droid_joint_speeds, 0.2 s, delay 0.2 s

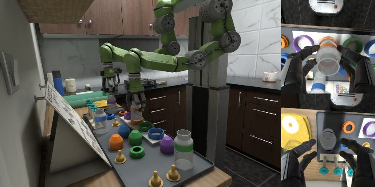R joints 5 -18 73 54 126 141 26, 486 -233 146, 0 0 -100, -7 100 0, 59, tips 18 -37 147, 18 38 146, -18 38 146, -18 -38 146. L joints -22 -22 73 50 45 -126 -22, 449 46 96, 0 0 -100, -3 100 0, 40, tips 19 28 146, 18 -28 146, -18 -28 146, -18 29 146. Torso joints 831. Base. Camera 804 759 354, -46 -86 -22, -87 48 -5

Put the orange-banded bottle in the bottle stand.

[0.00, -0.02, 0.01, 0.01, 0.00, 0.00, 0.00, 0.53, 0.000, 0.000, 0.000, 0.000, 0.000, 0.000, 0.000, 0.000, 0.000, 0.000, 0.000, 0.000, 0.00, -0.07, 0.19, -0.01, 0.11, -0.17, 0.11, 0.63, 0.000, 0.005, 0.000, 0.000, -0.006, 0.000, 0.000, -0.006, 0.000, 0.000, 0.006, 0.000, 0.000, 0.000, 0.000, 0.00]
